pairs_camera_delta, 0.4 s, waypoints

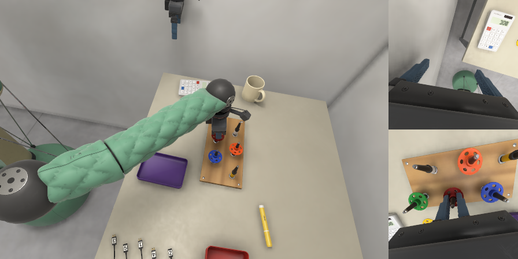R 91 13 793, 7 56 83, -8 83 -55, 17. L -77 -437 918, -8 55 83, -8 83 -56, 110. Camera 728, 8 -55 -83

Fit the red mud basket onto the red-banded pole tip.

R: position x=+0 y=-1 z=-1 rotation rx=-0.1 ry=+0.4 rz=-0.2 grip=+19 | L: position x=+0 y=+0 z=+0 rotation rx=+0.0 ry=-0.1 rz=+0.1
